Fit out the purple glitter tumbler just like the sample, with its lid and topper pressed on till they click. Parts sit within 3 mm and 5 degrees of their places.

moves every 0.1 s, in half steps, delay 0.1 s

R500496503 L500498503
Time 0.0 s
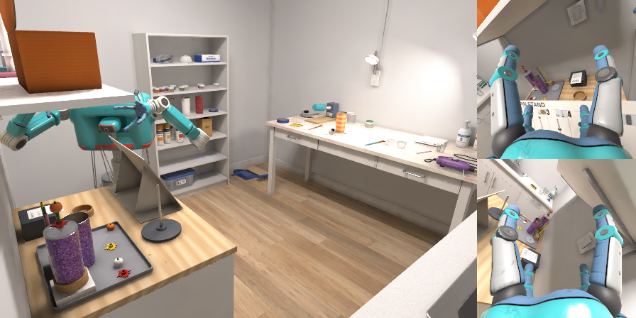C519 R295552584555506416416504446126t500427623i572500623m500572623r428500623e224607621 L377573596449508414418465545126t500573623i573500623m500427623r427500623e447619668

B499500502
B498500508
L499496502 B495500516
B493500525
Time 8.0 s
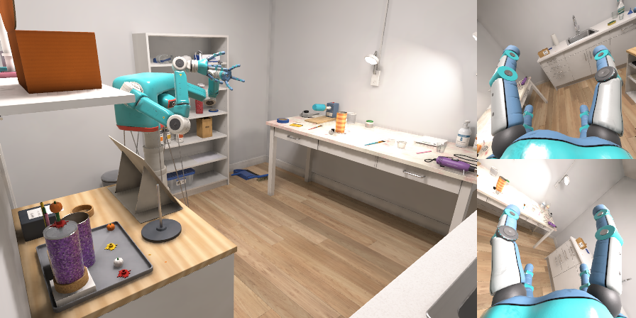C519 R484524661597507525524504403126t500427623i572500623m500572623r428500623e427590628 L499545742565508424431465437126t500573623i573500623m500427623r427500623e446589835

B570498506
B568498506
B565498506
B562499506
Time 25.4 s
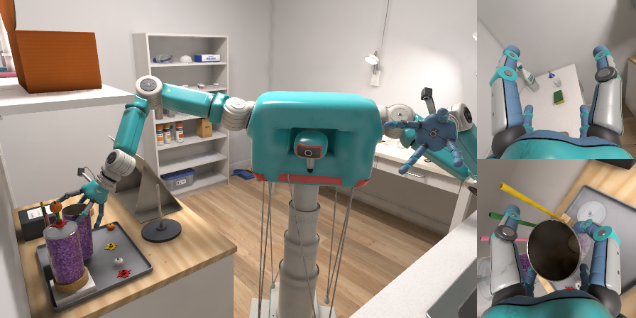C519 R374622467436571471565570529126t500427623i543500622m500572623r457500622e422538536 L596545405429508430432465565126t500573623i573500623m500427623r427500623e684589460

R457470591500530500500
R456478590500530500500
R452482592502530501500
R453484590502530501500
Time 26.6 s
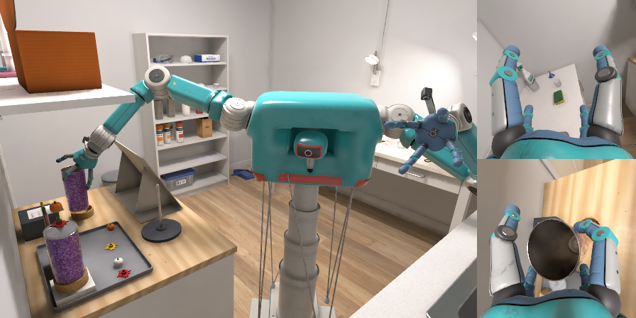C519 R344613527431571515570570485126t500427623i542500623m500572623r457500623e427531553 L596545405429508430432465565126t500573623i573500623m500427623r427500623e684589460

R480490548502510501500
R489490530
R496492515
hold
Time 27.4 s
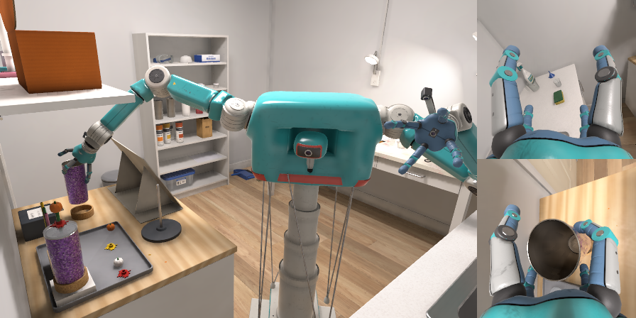C519 R339611536432571519568571481126t500427623i542500623m500572623r457500623e427530554 L596545405429508430432465565126t500573623i573500623m500427623r427500623e684589460

R506522505
R508538506
R508546506
R503544505
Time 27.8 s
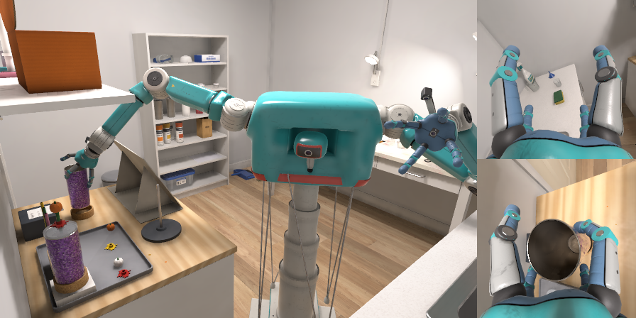C519 R340617537432571519568571481126t500427623i542500623m500572623r457500623e426532552 L596545405429508430432465565126t500573623i573500623m500427623r427500623e684589460

R502538504
R502530501
R502524501
R500512500
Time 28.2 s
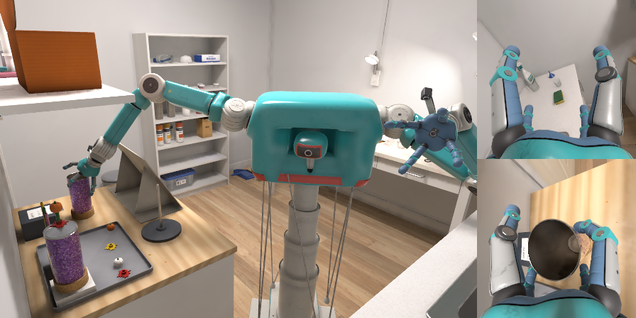C519 R341627538432571519568571481126t500427623i542500623m500572623r457500623e424536546 L596545405429508430432465565126t500573623i573500623m500427623r427500623e684589460

hold
R502500501
hold
Ri510500500m500507497r490500500
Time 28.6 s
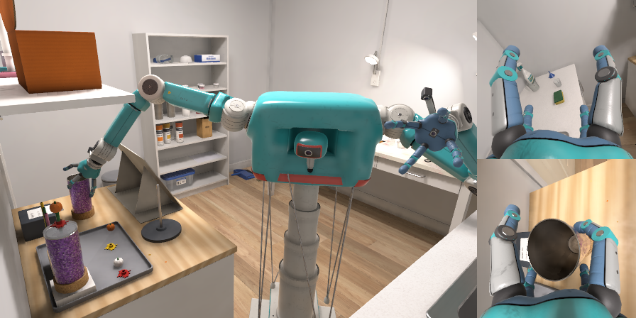C519 R341628538432571519568571481126t500427623i542500623m500572623r457500623e423537545 L596545405429508430432465565126t500573623i573500623m500427623r427500623e684589460

Ri513500501m500509496r487500501
Ri518500499r482500499
Ri513500500r488500500
Ri509500500m500501499r492500500
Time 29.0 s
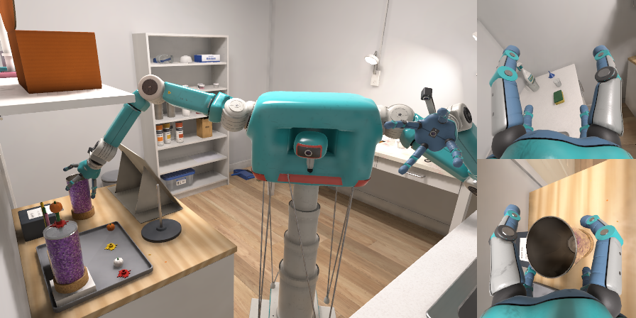C519 R341628538432571519568571481126t500427623i556500624m500580620r443500623e423537545 L596545405429508430432465565126t500573623i573500623m500427623r427500623e684589460

R500498500i506500501r495500501
Ri506500500r495500501
Ri506500500r495500500
Ri506500499r494500499
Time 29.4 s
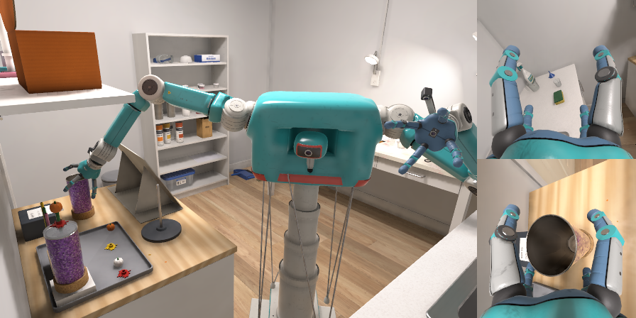C519 R341628537432571519568571481126t500427623i566500624m500581619r435500624e423537545 L596545405429508430432465565126t500573623i573500623m500427623r427500623e684589460

Rr495500499
hold
hold
Ri501500500
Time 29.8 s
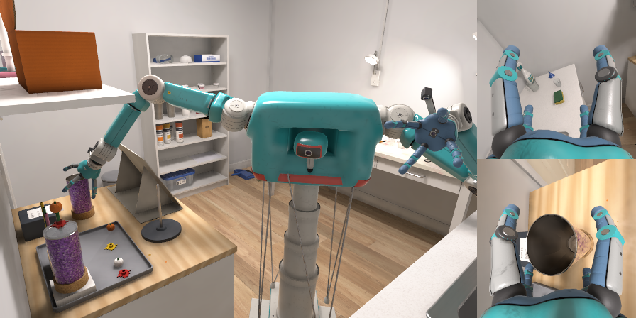C519 R341628537432571519568571481126t500427623i570500623m500581619r429500623e423537545 L596545405429508430432465565126t500573623i573500623m500427623r427500623e684589460

Rt500501500i498500500m500489504r502500500
R504486501t500511500i489500500m500481504r511500500
R511472499t500512500i489500500m500482503r512500500
R519464495499498502500t500510500i490500500m500486501r511500500
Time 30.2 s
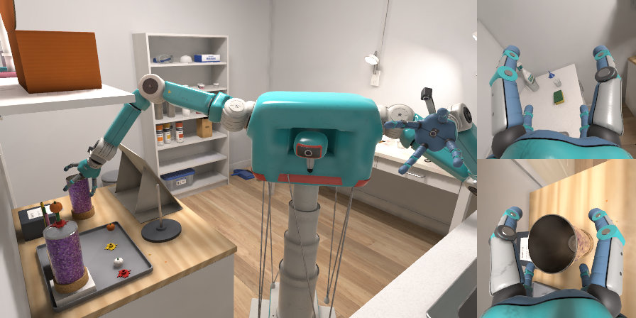C519 R342626537432571519568571482120t500434624i564500624m500567623r436500624e423536546 L596545405429508430432465565126t500573623i573500623m500427623r427500623e684589460

R523464490499494502500t500507500i490500500m500488500r511500500
R536476478498488499500t500505500i490500500m500488500r511500500
R553492460498480499500t500505500i490500500m500488500r511500500
R555512439500476500500t500506500i490500500m500488500r511500500
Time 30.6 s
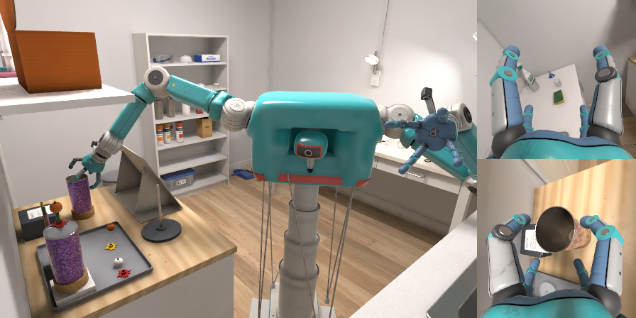C519 R347621535431571516569571484097t500443624i553500624m500554623r448500624e427531553 L596545405429508430432465565126t500573623i573500623m500427623r427500623e684589460

R546534421500472500500t500508500i489500500m500488500r511500500
R532550413500470500500t500509500i489500500m500488500r512500500
R522556412500468500500t500509500i490500500m500495500r505500500
R513556413499468502500t500509500i494500500m500495500r505500500
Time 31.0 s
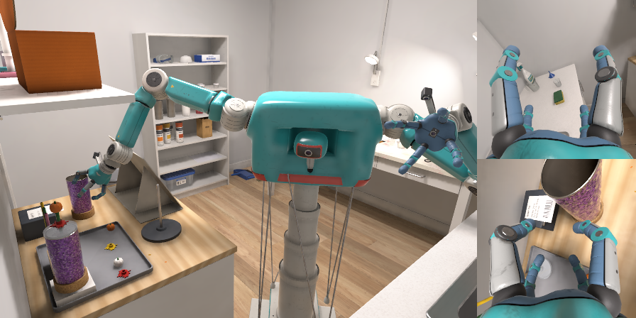C519 R357627518429570501570571499074t500452624i541500624m500540623r461500624e426532550 L596545405429508430432465565126t500573623i573500623m500427623r427500623e684589460

R510556411499468502500t500511500i496500500m500496500
R508556411500468500500t500506499i488500497m500488498r512500497
R506554410500466500500i498500500m500498500r502500500
R505544417499468502500t500503500i501500500r499500500e492542442
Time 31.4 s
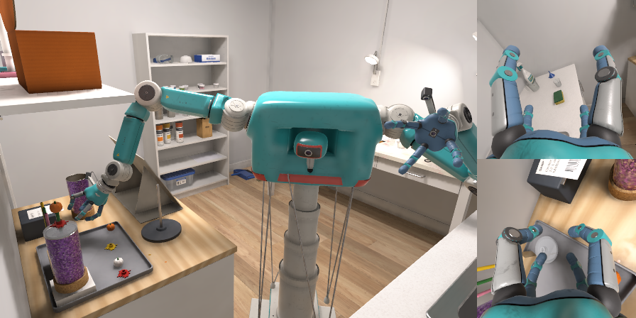C519 R359641495431570482568571518054t500464623i530500623m500531623r470500622e421542537 L596545405429508430432465565126t500573623i573500623m500427623r427500623e684589460

R506534425499472502500
R504522444499480502500
R502514468500490500500
R501504486
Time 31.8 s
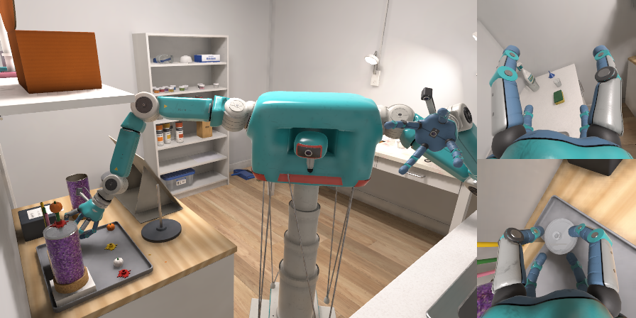C519 R360649481435569469563572530054t500466623i533500623m500533623r467500623e420550527 L596545405429508430432465565126t500573623i573500623m500427623r427500623e684589460

hold
R500498500
hold
Rt500494500i495500500m500495500r505500500
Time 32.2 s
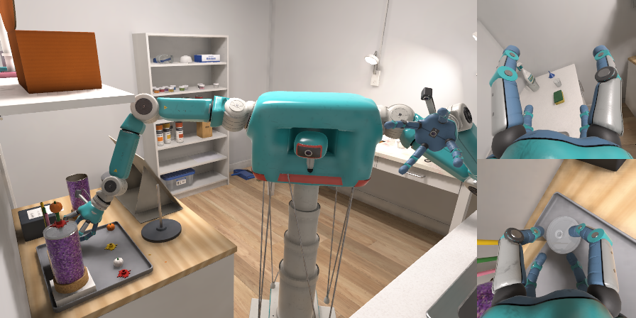C519 R361649479435569469563572530054t500466623i533500623m500533623r467500623e420551526 L596545405429508430432465565126t500573623i573500623m500427623r427500623e684589460

Ri489500500m500492502r511500500
Ri488500500m500484497r511500501
Ri491500500m500481493r509500500
Rm500482493
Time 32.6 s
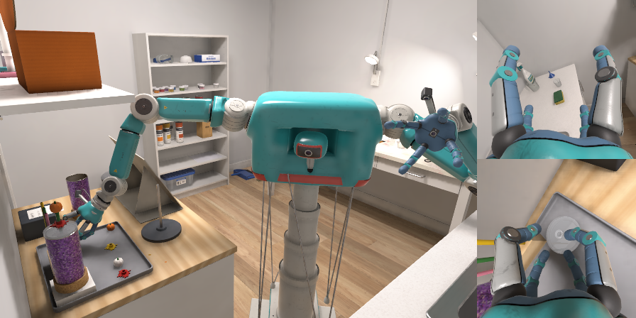C519 R361649479435569469563572530051t500461623i525500623m500526624r474500624e420551526 L596545405429508430432465565126t500573623i573500623m500427623r427500623e684589460

Rm500483491
Rm500484490
Rm500485489r501500500
Rm500486487
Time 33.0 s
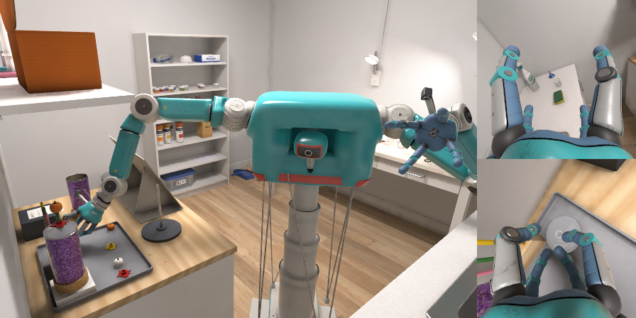C519 R361649479435569469563572530027t500461623i520500623m500501612r479500623e420551526 L596545405429508430432465565126t500573623i573500623m500427623r427500623e684589460

Rm500487487
Rm500489486
Rm500490485
Rm500494488
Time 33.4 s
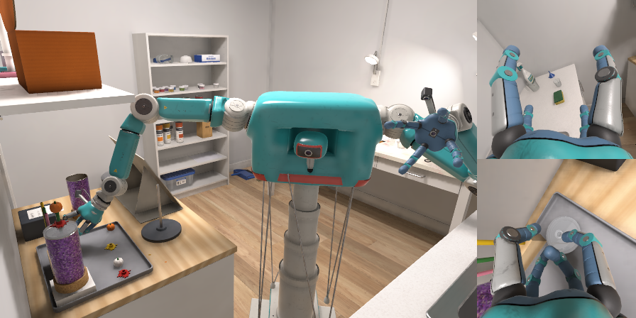C519 R360649479435569469563572530012t500461623i520500623m500486596r480500623e420551526 L596545405429508430432465565126t500573623i573500623m500427623r427500623e684589460

Rm500497491
R496502499m500499493
R490508497m500500494
R479520494m500501494
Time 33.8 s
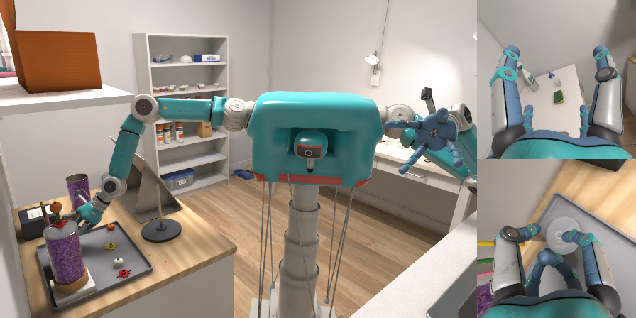C519 R360650479435569469563572530008t500461623i520500623m500482585r480500623e420551525 L596545405429508430432465565126t500573623i573500623m500427623r427500623e684589460

R472530490
R476530491
R488522496
R496512499
